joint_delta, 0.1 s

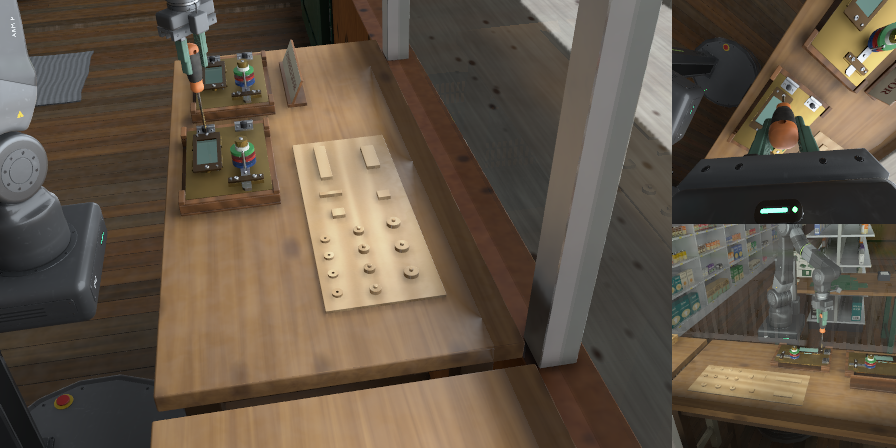R joints -51 23 90 0 66 -81, 386 295 198, 0 0 -100, 74 67 0, 31. Torso joints 503. Base. Camera 480 -1080 815, 10 79 -61, 99 -16 -4

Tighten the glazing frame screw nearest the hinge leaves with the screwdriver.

R499502505499494783469
